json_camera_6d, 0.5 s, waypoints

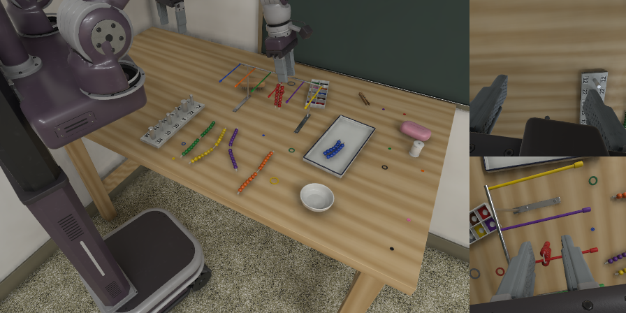R 153 -241 955, 23 77 59, -57 60 -56, 34. L -210 -448 1099, 3 71 70, 68 50 -53, 94. Base. Camera 1478, -3 -71 -70
{"right": {"position": [0.153, -0.241, 0.955], "rotation": [0.791, 0.205, -0.576, -0.567, 0.600, -0.564], "gripper": 0.034}, "left": {"position": [-0.210, -0.448, 1.099], "rotation": [0.731, -0.492, 0.473, 0.682, 0.499, -0.534], "gripper": 0.094}, "base": [0.000, 0.000, 0.000]}

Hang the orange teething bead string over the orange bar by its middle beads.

{"right": {"position": [0.113, -0.178, 0.891], "rotation": [0.425, 0.604, -0.674, -0.903, 0.328, -0.276], "gripper": 0.034}, "left": {"position": [-0.209, -0.448, 1.099], "rotation": [0.731, -0.492, 0.473, 0.682, 0.500, -0.534], "gripper": 0.094}, "base": [0.000, 0.000, 0.000]}
